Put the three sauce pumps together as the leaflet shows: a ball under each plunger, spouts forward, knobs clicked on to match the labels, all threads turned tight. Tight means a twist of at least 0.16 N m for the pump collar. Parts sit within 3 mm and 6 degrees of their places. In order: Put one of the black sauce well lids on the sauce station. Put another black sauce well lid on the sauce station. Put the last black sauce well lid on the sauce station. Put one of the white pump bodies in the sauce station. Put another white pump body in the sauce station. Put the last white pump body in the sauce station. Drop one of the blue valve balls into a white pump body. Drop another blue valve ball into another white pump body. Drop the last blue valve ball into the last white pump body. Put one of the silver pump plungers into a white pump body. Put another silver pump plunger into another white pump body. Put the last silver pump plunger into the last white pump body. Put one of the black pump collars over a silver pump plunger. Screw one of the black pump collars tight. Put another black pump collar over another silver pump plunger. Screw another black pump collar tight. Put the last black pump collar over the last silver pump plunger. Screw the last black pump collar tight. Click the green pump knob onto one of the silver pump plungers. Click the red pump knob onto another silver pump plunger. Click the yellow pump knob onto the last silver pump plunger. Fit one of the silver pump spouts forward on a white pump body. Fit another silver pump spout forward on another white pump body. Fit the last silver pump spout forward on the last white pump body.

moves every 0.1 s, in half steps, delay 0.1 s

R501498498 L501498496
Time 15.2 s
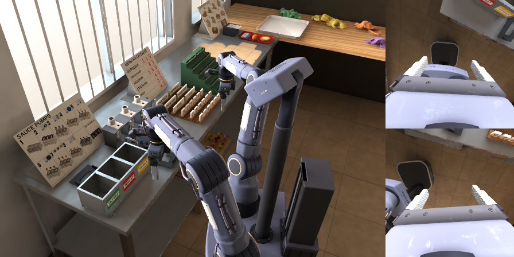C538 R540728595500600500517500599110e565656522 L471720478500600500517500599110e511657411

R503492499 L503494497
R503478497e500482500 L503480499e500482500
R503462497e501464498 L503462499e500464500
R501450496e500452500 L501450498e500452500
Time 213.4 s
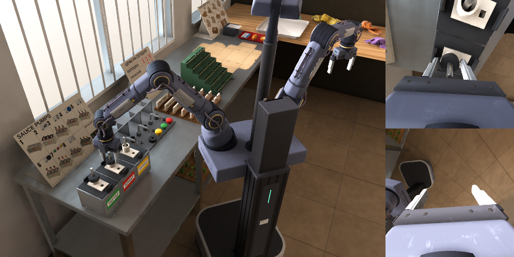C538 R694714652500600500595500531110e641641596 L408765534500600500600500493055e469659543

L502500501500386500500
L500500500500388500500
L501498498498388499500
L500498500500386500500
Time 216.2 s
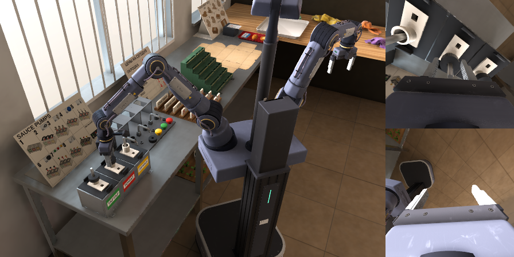C538 R694714652500600500595500531110e641641596 L408765534501600500500500400055e463661564

hold
hold
hold
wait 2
L503500499502546501500
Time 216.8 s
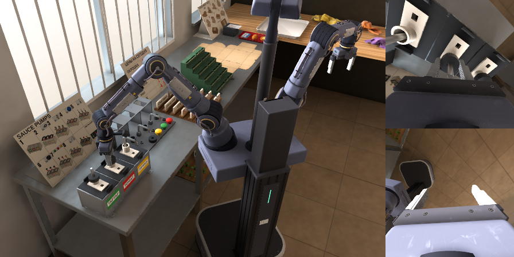C538 R694714652500600500595500531110e641641596 L408765534501600500500500400044e463661565

L503500499502592501500
L503500499500616500500
L500500500500614500500e509494474
L500500500502612501500
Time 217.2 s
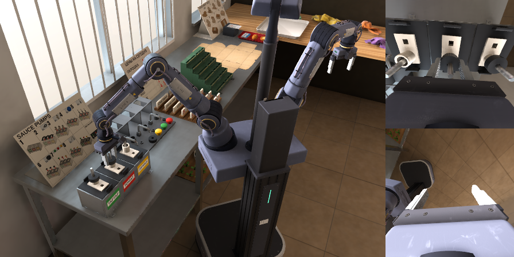C538 R694714652500600500595500531110e641641596 L408765534501600500442500418044e464660562

L500500500502612501500
L500500500502616501500
L500500500502614501500
L500500500500616500500
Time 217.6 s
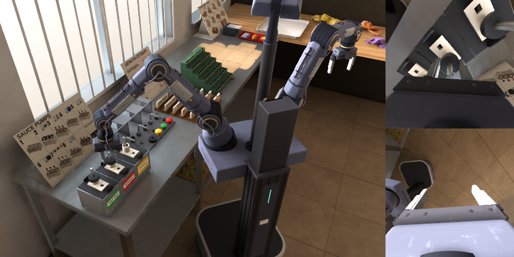C538 R694714652500600500595500531110e641642596 L408766534501600500400501495044e466659556

L500500500500614500500
L500500500500616500500
L501500498502614501500
L501500498502614501500
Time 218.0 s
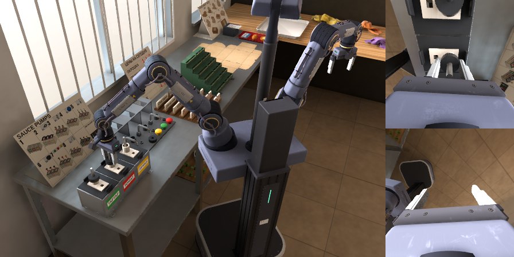C538 R694714652500600500595500531110e641642596 L408766534500600500427500569044e467659553

L501500498500616500500
L500500500500616500500
L500500500500614500500
L500500500500614500500e505500479
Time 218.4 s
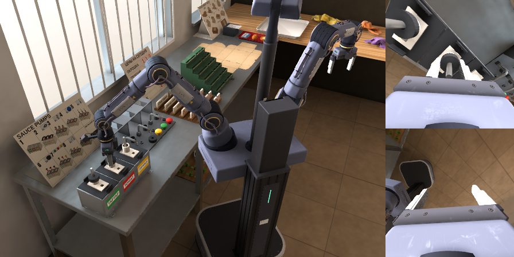C538 R694714652500600500595500531110e641642596 L408766534500600500490500600044e467658551

L500500500500616500500
L500500500500616500500
L500500500500616500500
L502500501500614500500
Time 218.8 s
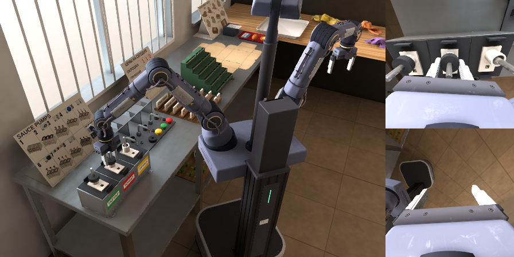C538 R694714652500600500595500531110e641641596 L408766534500600500566500575044e468659547

L502500501500616500500
L502500501500616500500
L500500500500614500500
L500500500500612500500
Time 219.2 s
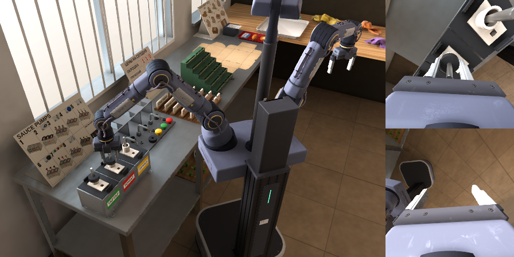C538 R694714652500600500595500531110e641641596 L408766534500600500600500503044e469659544

L502500501500614500500e507504475
L502500501500614500500
L502500501502608501510
L500500500502570501500
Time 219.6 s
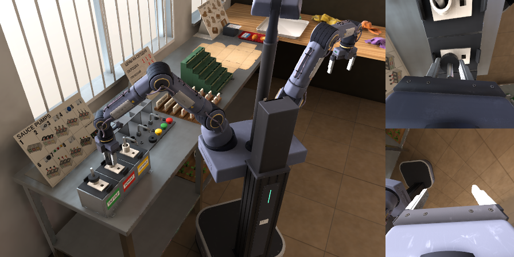C538 R694714652500600500595500531110e641642596 L408766534500600500565500424044e470660539

hold
hold
L502500501500500500500
hold
hold
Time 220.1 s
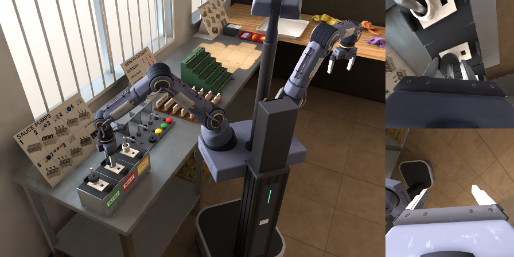C538 R694714652500600500595500531110e641642596 L408766534500600501555500416054e470660538

L501498498
hold
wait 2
L500498500500454500500
L500500500500410500500
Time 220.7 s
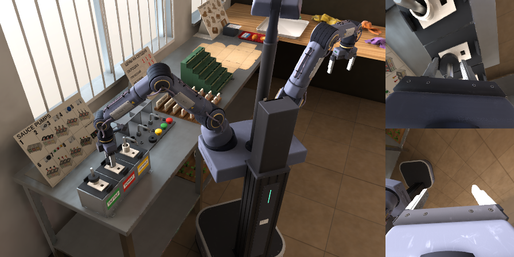C538 R694714652500600500595500531110e641642596 L408766534500600501555500416054e470660538

L500500500500386500500
L502500501500384500500
L502498501498384499500
L500498500498386499500
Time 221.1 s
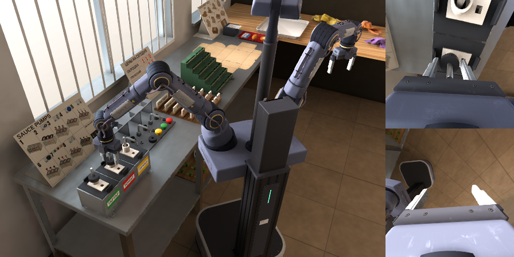C538 R694714652500600500595500531110e641642596 L408766534500600501596500472054e469659542

L500498500500386500500
L501498498500386500500
L503498499500386500500
L500500500500386500500
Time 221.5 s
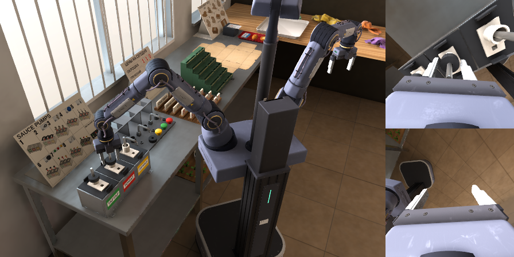C538 R694714652500600500595500531110e641642596 L408766534500600500581500559054e468659547

L500500500500384500500e497500509
L500500500500386500500
L503498499500386500500
L502500501500384500500
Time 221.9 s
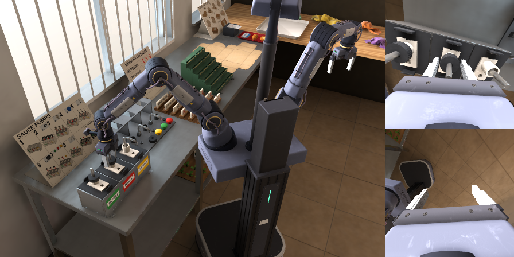C538 R694714652500600500595500531110e641641596 L408766534500600500522500597054e468659548

L502500501500386500500
L500500500500384500500
L500498500500386500500
L501498498500386500500
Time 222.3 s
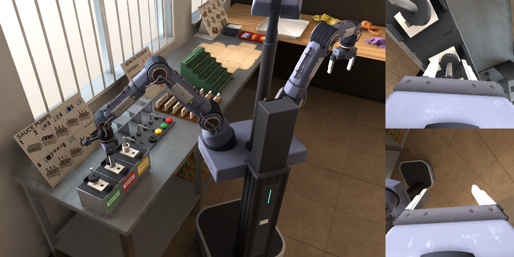C538 R694714652500600500595500531110e641642596 L408766534500600500444500583054e467659552

L503498499500386500500
L502500501500386500500
L502500501500388500500
L500500500500386500500e496502511
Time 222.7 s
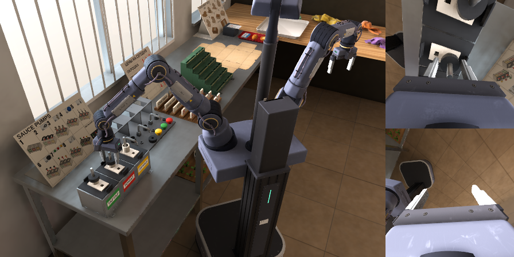C538 R694714652500600500595500531110e641641596 L409766534501600500401501516054e465659556

L501498498500386500500
L501498498500386500500
L500500500500388500500
L500500500500388500500
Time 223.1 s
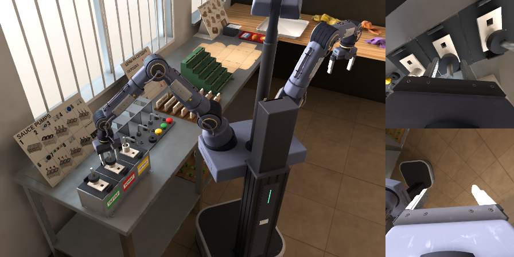C538 R694714652500600500595500531110e641641596 L408766534501600500427501431054e464660560

L500498500500386500500
L502498501500394500500
L502500501500430500500
hold
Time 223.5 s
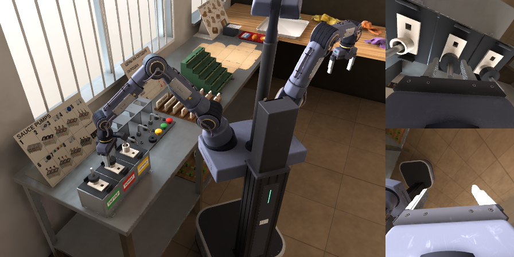C538 R694714652500600500595500531110e641641596 L408766534500600501487501401054e463661564

hold
L501498498500500500477
hold
hold
hold
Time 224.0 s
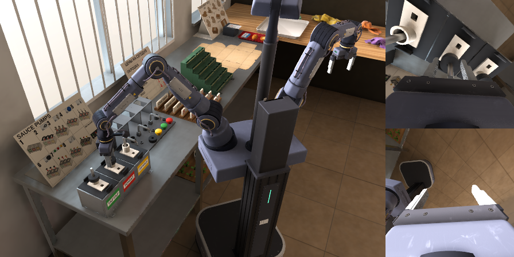C538 R694714652500600500595500531110e641641596 L408766534500600501500501400054e463661565

hold
hold
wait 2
L502500501500544500500
L502500501500588500500
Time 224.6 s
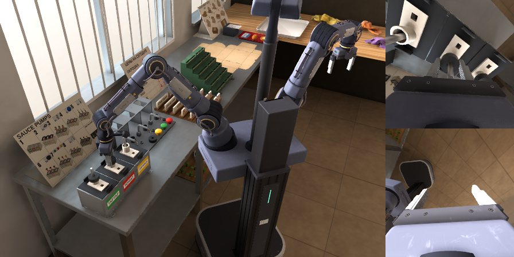C538 R694714652500600500595500531110e641641596 L408766534500600501500501400045e463661565

L503500499500608500500
L503500499500610500500
L501500498500610500500e507494473
L500500500500610500500
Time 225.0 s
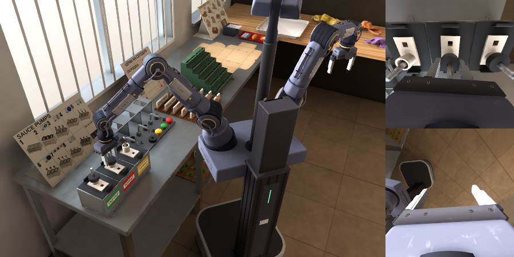C538 R694714652500600500595500531110e641641596 L408766534501600500438501422045e464660561

L500500500502612501500
L500500500500610500500
L500500500500608500500
L500500500502610501500
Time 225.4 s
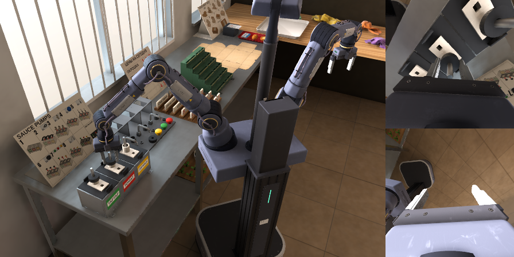C538 R694714652500600500595500531110e641641596 L408766534501600500401501488045e465659557

L501500498502610501500
L501500498500610500500
L501500498500610500500
L500500500502608501500
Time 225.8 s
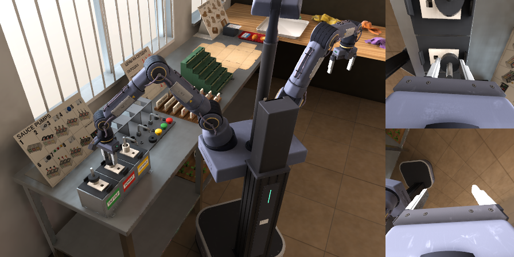C538 R694714652500600500595500531110e641641596 L408766534501600500421501562045e466659554

L500500500502610501500
L500500500500612500500
L500500500500608500500
L500500500500608500500
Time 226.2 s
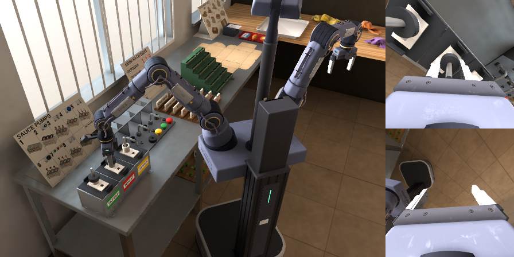C538 R694714652500600500595500531110e641641596 L408766534500600500498500600045e467659550

L500500500500608500500e508500477
L502500501500610500500
L502500501502610501500
L500500500502608501500
